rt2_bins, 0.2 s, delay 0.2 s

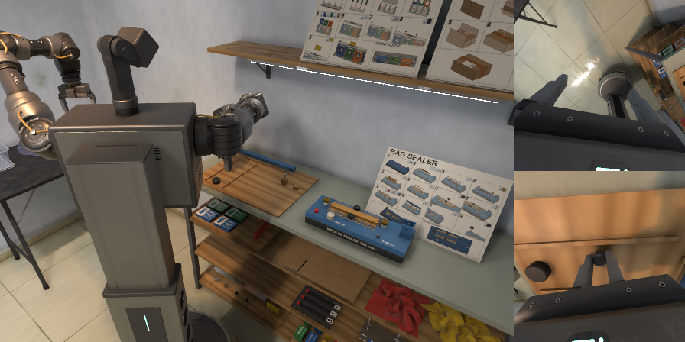R 607 -229 26, -1 0 -100, 88 -48 -1, 24. L 534 381 358, 0 0 -100, 0 -100 0, 110. Base. Camera -819 -331 864, 86 -2 -52, -3 -100 -1

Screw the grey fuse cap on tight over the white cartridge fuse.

0 127 128 134 128 128 128 213 128 128 128 128 128 128 0 128 128 128
